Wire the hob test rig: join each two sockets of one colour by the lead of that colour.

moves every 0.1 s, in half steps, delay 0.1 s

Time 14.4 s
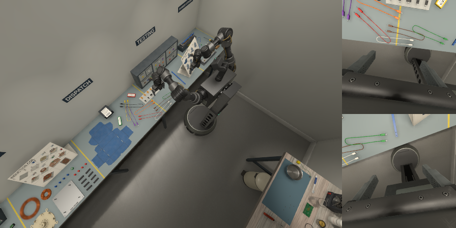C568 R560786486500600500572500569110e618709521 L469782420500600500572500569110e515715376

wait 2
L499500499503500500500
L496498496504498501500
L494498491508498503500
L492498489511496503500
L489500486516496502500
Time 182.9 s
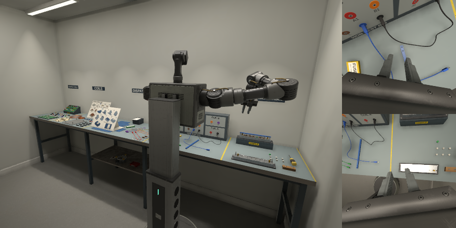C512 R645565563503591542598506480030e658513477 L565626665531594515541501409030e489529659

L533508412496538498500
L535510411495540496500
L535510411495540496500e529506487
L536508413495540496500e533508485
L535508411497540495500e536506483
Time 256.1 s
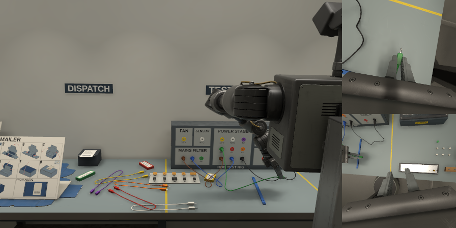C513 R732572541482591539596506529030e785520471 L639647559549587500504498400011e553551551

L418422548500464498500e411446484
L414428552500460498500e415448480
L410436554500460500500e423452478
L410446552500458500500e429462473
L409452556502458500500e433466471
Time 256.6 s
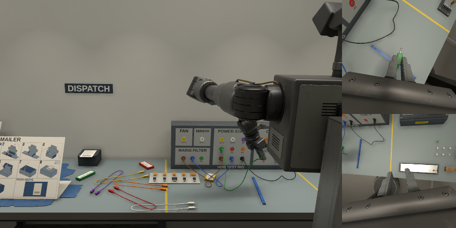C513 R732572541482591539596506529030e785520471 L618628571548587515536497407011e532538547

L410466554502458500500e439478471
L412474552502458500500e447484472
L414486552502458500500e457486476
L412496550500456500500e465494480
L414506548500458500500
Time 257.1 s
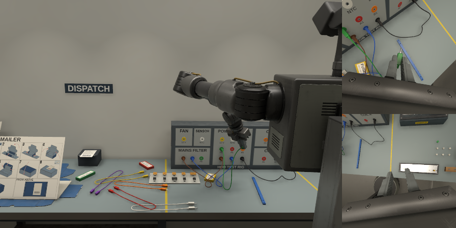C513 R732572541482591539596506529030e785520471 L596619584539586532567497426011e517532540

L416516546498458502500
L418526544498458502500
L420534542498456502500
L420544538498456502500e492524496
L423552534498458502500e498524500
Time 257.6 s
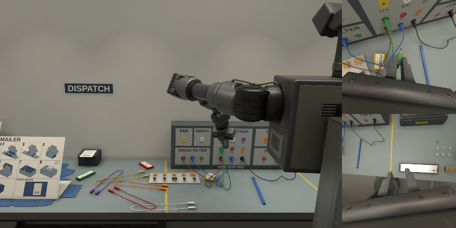C513 R732572541482590539596506529030e785520471 L575624595524587543589497455011e511535536

L427558527498460502500
L431564521498460504500
L437566521498462504500
L443570523498466504500
L457566528498474502500
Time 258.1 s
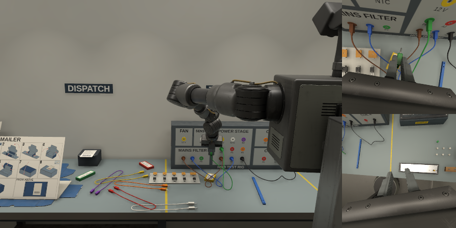C513 R732572541482591539596506529030e785520471 L559636602508588547599498486011e512543536

L474560537500484502500e533538515
L488550543500492502500e541532518
L496540540e541528516
L499526528
L501512514
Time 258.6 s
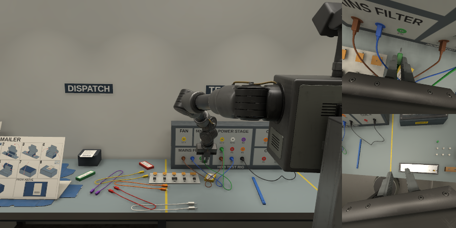C513 R732572541482591539596506529030e785520471 L551652611499589546600500502011e520553540

L500502504
hold
hold
hold
hold
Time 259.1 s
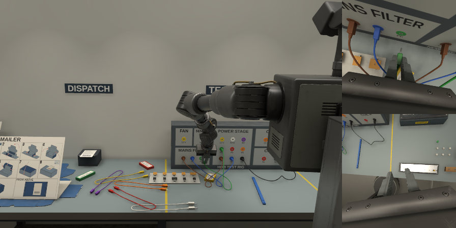C513 R732572541482591539596506529030e785520471 L551654613499589547600500502011e522555540

L493500512
L485500527
L485500533
L491500530
L497500524
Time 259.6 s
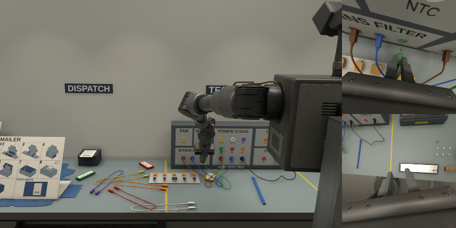C513 R732572541482591539596506529030e785520471 L549654618499589546600500502011e524556541

L499500518502498500500
L501500514
L501498514
L498498510
L498500506500500500500
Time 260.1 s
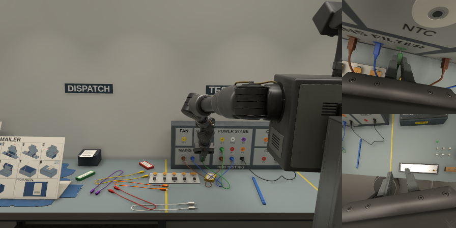C513 R732572541482591539596506529030e785520471 L549654622499588547600500503011e528557543

hold
hold
L499500512502500500500
L497500520504500500500
L497500526506500500500
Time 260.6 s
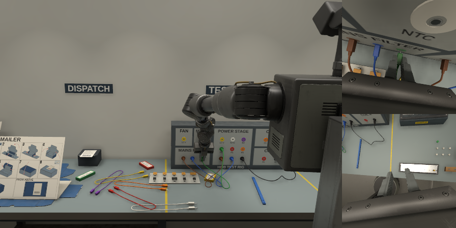C513 R732572541482590539596506529030e785520471 L549654623499588547600500502011e529557543

L497500528
L497500526506498502500
L497500518
L496500508502498500500
L496500498498500498500
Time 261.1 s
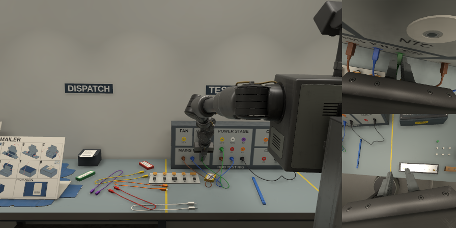C513 R732572540482590539596506529030e785520471 L549654625498588548600500502011e531559543

L498500492
L498500490e492490500
L499500488
L500500490
L498500498500500502500
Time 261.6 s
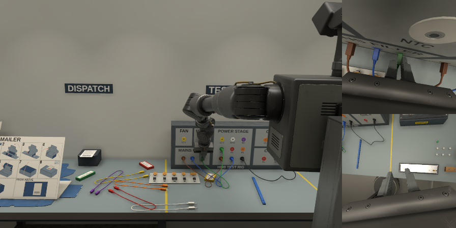C513 R732572541482591539596506529030e785520471 L549654625499588548600499502011e529557543

L496500506
L497500512502500500500
L499500516
hold
L497500514504498502500
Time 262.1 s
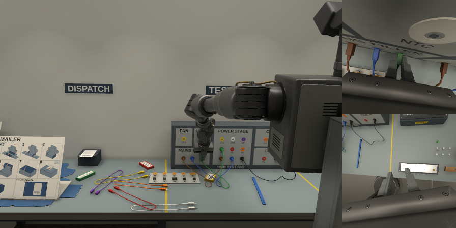C513 R732572540482590539596506529030e785520471 L549654625500588548600500502011e531558544

hold
hold
hold
L498500508504500500519
L500496502
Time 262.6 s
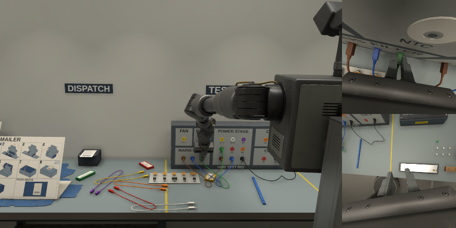C513 R732572540482590539596506529030e785520471 L549654625499588548600500502011e531558544

L500484492
L501468478
L500446458498502498500
L499428440494502494500
L485422427490502492500e425428469
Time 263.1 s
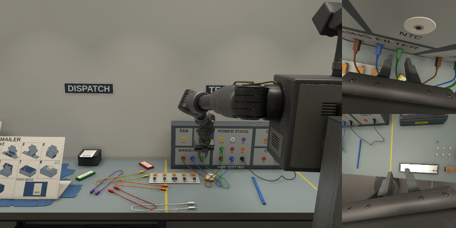C513 R732572541482591539596506529030e785520471 L549647620500588548600499502030e524553542

L468426421486500493500e426432463
L442442425486494495500e426446455
L421462428488488499500
L401484435490482500500
L391496443492478502500
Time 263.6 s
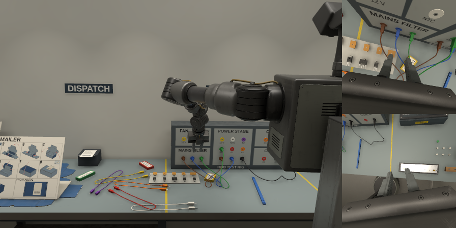C513 R732572541482591539596507529030e785520471 L536632601501592540600496507030e505539532

L388506451492474504500e450494454
L386508453494472504500e456496454
L386508453496472504500e456494452
L388510451496474504500
L388508453496472504500
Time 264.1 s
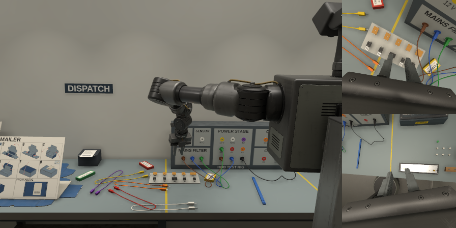C513 R732572541482591539596506529030e785520471 L509634589490593534596499529030e492538519

L386508453496472502500
L388508453498472502500
L388508453500472502500
L388508453500470502500e474504457
L388506453500470502500e476500457
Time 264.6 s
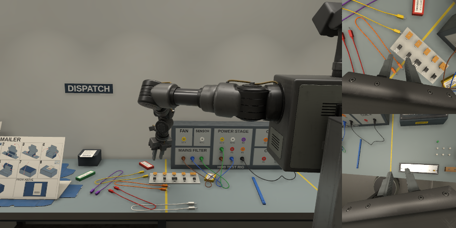C513 R732572541482591539596506529030e785520471 L481636578481594529586501551030e483539506

L388506455502470504500e480502463
L388508455504470504500e482508465
L388512455506470504500e485508469
L386514455508470504500e487510473
L390522457508474506500e489522476
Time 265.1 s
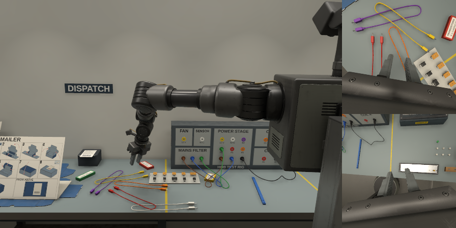C513 R732572541482591539596506529030e785520471 L455637567473593526572501570030e478540497

L396530461508478508500e493532482
L412550464508484510500
L435564471506490508500
L461564478504496506500
L481550487
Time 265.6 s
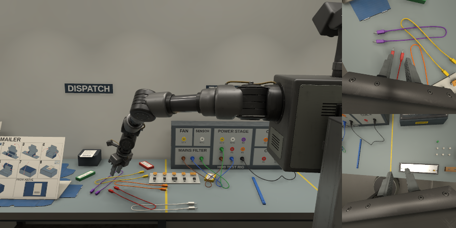C513 R732572541482591539596506529030e785520471 L431649557463589526558500581030e477548494

L494528494502502502500
hold
L502500500
hold
hold
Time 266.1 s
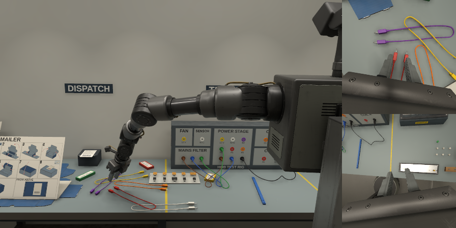C513 R732572541482591539596506529030e785520471 L429654556462588528559500581030e478552495

hold
L498512500
L496526498
L492544496
L490554496
L492554496
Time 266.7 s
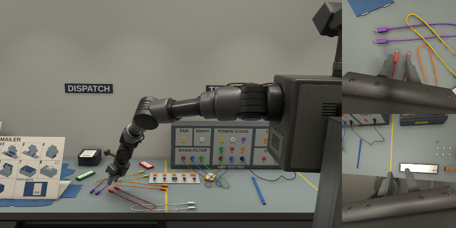C513 R732572541482591539596506529030e785520471 L428660556462588528559500581030e480556497

L494546498
L496536500
L498528500
L498516500
hold
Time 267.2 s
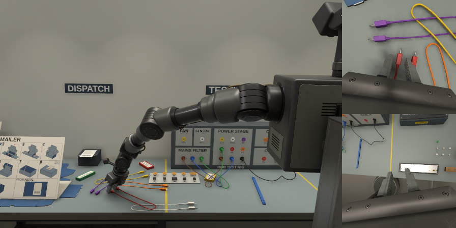C513 R732572541482591539596506529030e785520471 L427670555462588528559500581030e485567501

hold
hold
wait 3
L502500498
hold
hold
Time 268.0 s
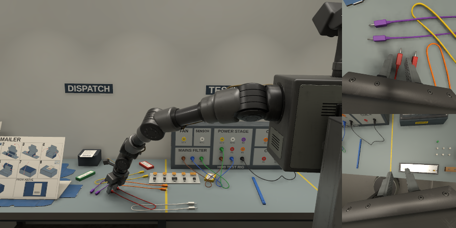C513 R732572541482591539596506529030e785520471 L427671555462588528559500581030e486567501

hold
L500500500500502500470
hold
L500500500500500500500
hold
L500500500
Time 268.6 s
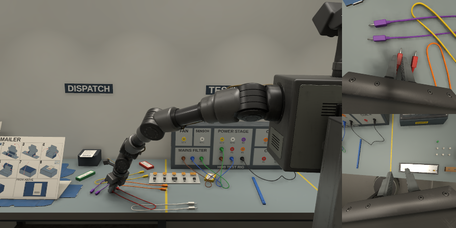C513 R732572541482591539596506529030e785520471 L427671555462588528559500580011e486567501

hold
L500496500
L500480500
L502460500500500498500
L520440499496500490500
L540428494489500480500
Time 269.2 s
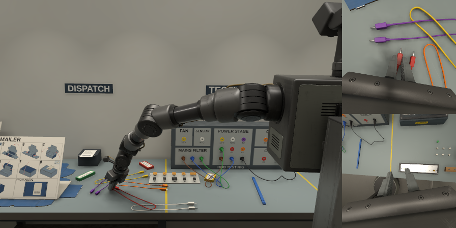C513 R732572541482591539596506529030e785520471 L427666555463589528559500580011e484564500

L562422493485502471500
L576420492482502465500
L586420492482504461500
L592416492484504461500
L596416490484506461500
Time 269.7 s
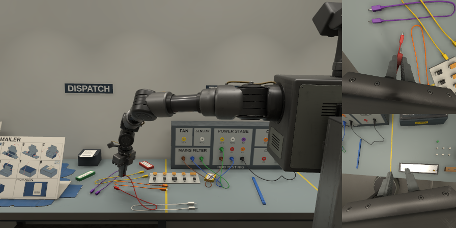C513 R732572541482591539596506529030e785520471 L444646554488598517560494580011e478548495

L598414489486508463500
L600416489488510463500
L600416489490510464500e496466496
L602418491490512464500
L604418493492514464500
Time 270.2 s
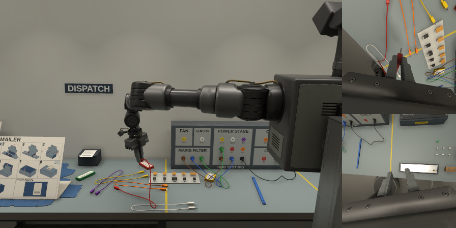C513 R732572541482591539596506529030e785520471 L468625551518598507562483576011e476539492

Re498502500 L604422493496516466500e500472498
L606422495499516468500e500466492
L606422497501520470500e500468496
L606422499505522472500e502476496
L602422501509524476500e500476492
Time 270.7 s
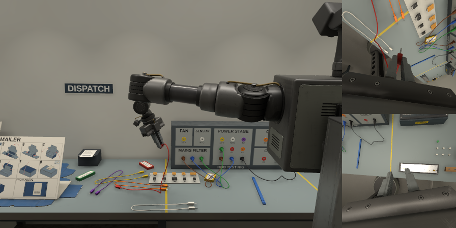C513 R732572541482591539596506529030e785520471 L493606550543590501567467567011e475531490

L600422499511526479500e500478492
L596416498513528483500e500476492
L592412496515528487500e500476492
L584408494518528495500e502470494
L580406492518530501500e506462502
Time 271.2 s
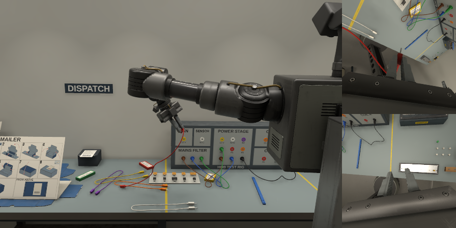C513 R732572541482591539596506529030e785520471 L516586550555583500574451546011e475526488

L576406492520532509500e512446507
L572408495521532515500e519432511
L566408497521530519500e525420513
L564412497521526521500e531420517
L564412497521526523500e539412514
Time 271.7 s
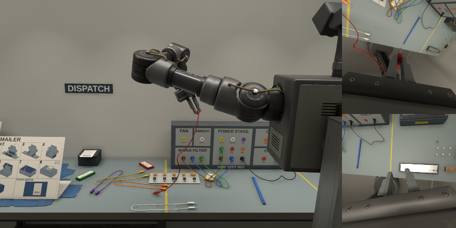C513 R732572541482591539596506529030e785520471 L534563549545589502588455517011e479512490

L564412499521524525500e547404512
L564408499521522525500e557400513
L568408501519520525500e563404513
L574410503519518523500e571406515
L580416504519516523500e581408514
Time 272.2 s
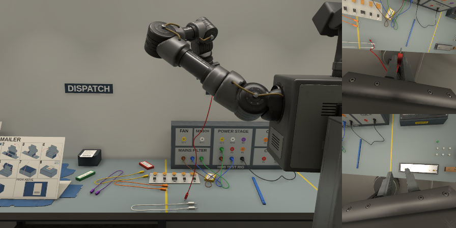C513 R732572541482591539596506529030e785520471 L550541549526596511596475492011e491488493

L588424506517514521500e589412514
L596432508513512519500e604408505
L603446511511510518500e610416507
L607456513509510518500e617428515
L613470513507510516500e615446525
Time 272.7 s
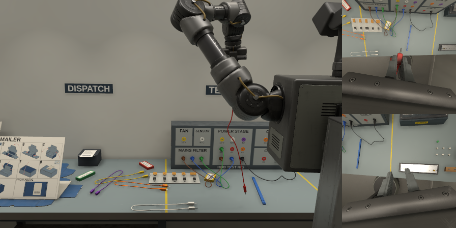C513 R732572541482591539596506529030e785520471 L571525550512597521598492481011e514465496

L615480513505510512500e617458529
L617488513502512510500e613470527
L609492511502512506500e603480523
L572496505
L530498501502504500500
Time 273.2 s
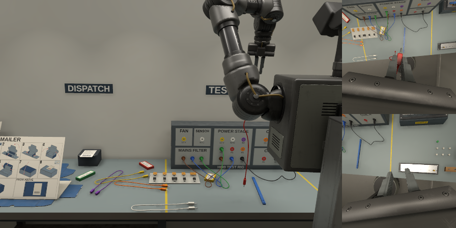C513 R732572541482591539596506529030e785520471 L601520554503597524596504471011e543455502

hold
hold
hold
hold
hold
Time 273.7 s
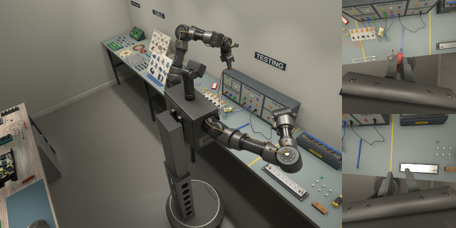C542 R636776489523591536576506435030e606724406 L577724605522597510526504403011e504659624

L504500498
L503500499
hold
hold
hold
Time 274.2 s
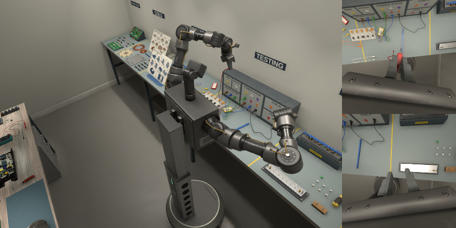C542 R636776488523591536576506435030e606724406 L578724604522597510526504403011e504659624

hold
hold
hold
hold
hold
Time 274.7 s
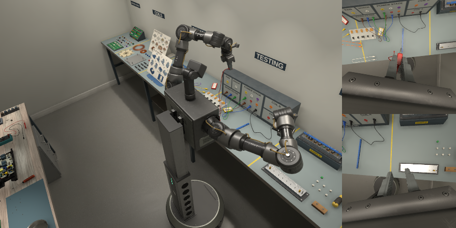C542 R636776488523591536576506435030e606724406 L578724604522597510526504403011e504659624

hold
hold
hold
hold
hold
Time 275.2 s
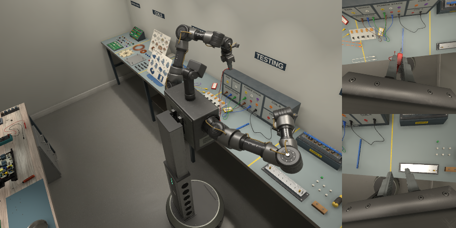C542 R636776488523591536576506435030e606724406 L578724604522597510526504403011e504659624

hold
hold
hold
hold
hold
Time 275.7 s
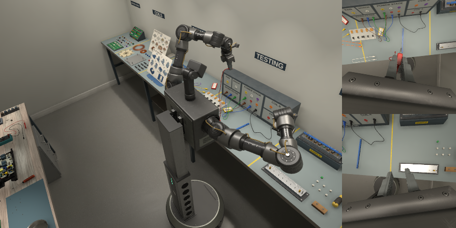C542 R636776488523591536576506435030e606724406 L578724604522597510526504403011e504659624

hold
hold
L528498463503504499500
L558496427504506498500
L578496404505508496500
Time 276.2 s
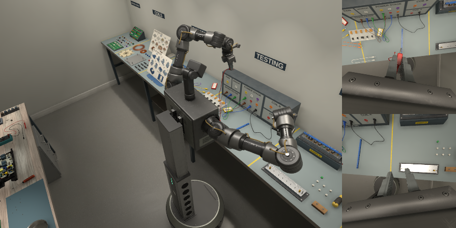C542 R636776489523591535576506435030e606724406 L581724601523597511524505403011e506659623

L584496401502506492500e564502417
L582496404499506490500e557506420
L581494408497504489500e555512423
L578492413493504484500e552516433
L580496412491504483500e557526445
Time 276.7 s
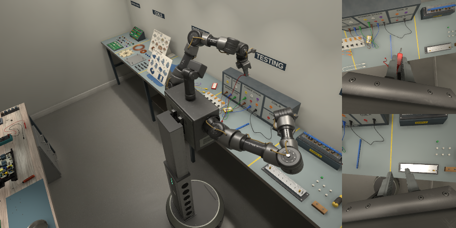C542 R636776488523590536575506435030e606724406 L601723576529595510520504402011e522660602

L583508412485504487500e566540462
L582524413480502491500
L567554432477500500500
L543576458478500510500e567564511
L518578485482502515500e557560521
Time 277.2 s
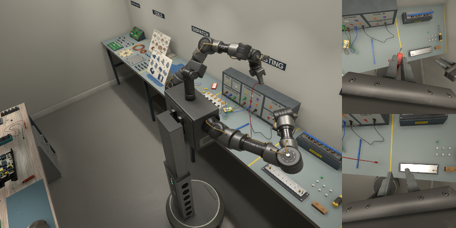C542 R636776488523590536576506435030e606724406 L620729557535594496519489402011e538669592

L502564504490500513500e539544520
L495546509496500511500e522526515
L494534503498500508500e516518509
L495528501498500508500e510514506
L495528504499498509500
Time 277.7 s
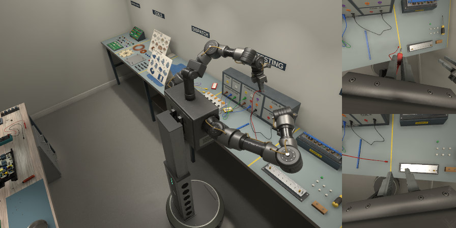C542 R636776488523591536576506435030e606724406 L621743556525596489519484403011e548680595

L495530513499498509500
L491536520501498510500
L484552532504498514500
L478568543505496519500
L469582558508494523500
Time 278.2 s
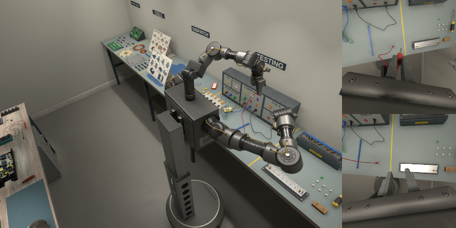C542 R636776488523591536576506435030e606724406 L618753561516598491523487403011e550684597

L464586571511494525500
L460586578509494524500
L458586582509494524500e511534541
L457584584507494520500e507532548
L458580585507494516500
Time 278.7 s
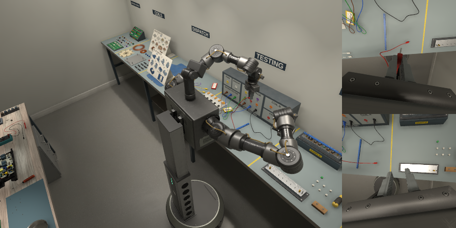C542 R636776488523591536576506435030e606724406 L609774579496600498529499404011e555693606

L461580584506494510500
L464582583506496506500
L471584583506496501500
L479586585507494495500
L492586583509494489500e489544560
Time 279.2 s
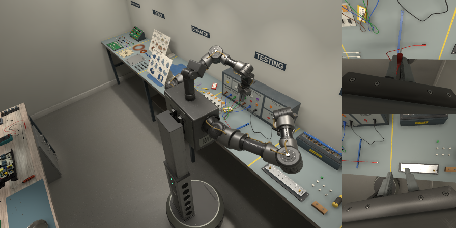C542 R636776488523591536576506435030e606724406 L601795599490599503533506406011e555703622

L505586579508494482500e488556562
L524586578510492474500e487570564
L537586576511488469500
L546580573511488465500e484584556
L547574566512486463500e481592554
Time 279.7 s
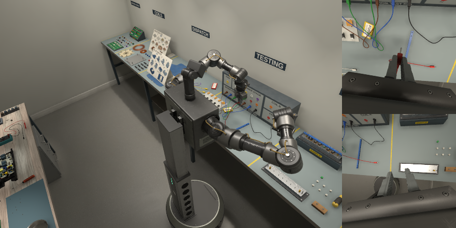C542 R636776488523590536576506435030e606724406 L605817619508599511541507409011e552718637

L546566561512486463500e478584547
L543556554511486465500e481566533
L543550550512486468500e486568524
Re500500500 L543550545509488473500e488568516
L543550541506492481500
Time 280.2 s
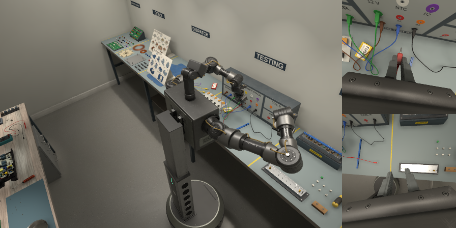C542 R636776488523591536576506435030e606724406 L614831632532592522552502415011e547738647

L544546537504496489500
L540538527
L533530519
L520518509
L508506502
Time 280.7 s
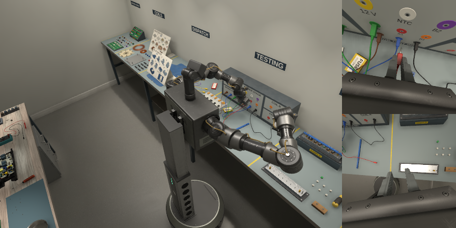C542 R636776488523591536576506435030e606724406 L625843641539588526555500417011e548749645

hold
hold
hold
hold
hold
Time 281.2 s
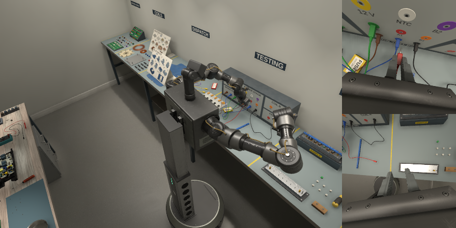C542 R636776488523591536576506435030e606724406 L625843641539588526555500417011e549750645

hold
L506498510
L513500521
L519500527
L522500526
L520500521
